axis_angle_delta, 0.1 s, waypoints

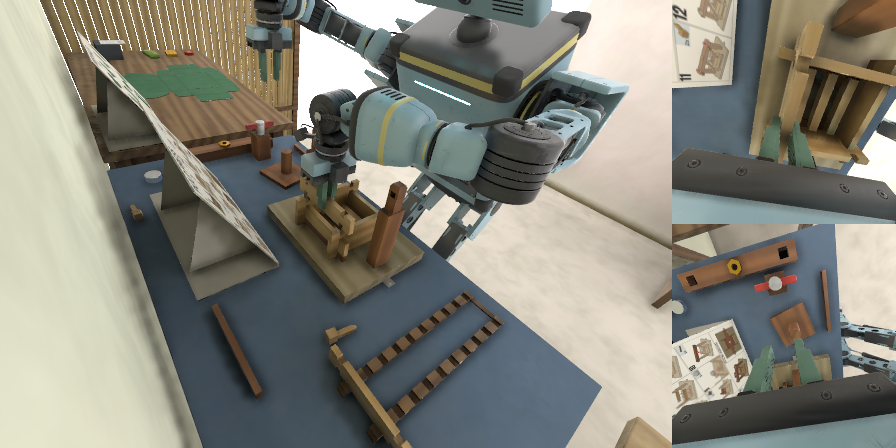R 420 -396 297, 1 0 -100, -100 1 -1, 28. L 496 14 150, -1 1 -100, -100 0 1, 11. Base. Camera 849 453 567, -51 -57 -65, -80 59 11

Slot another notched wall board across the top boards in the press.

right position: 0.0 0.1 0.0
left position: -0.2 -0.6 -0.9; rotation: -0.76 0.52 0.39 1.1; gripper: 0.0
base: 0.1 0.0 0.0
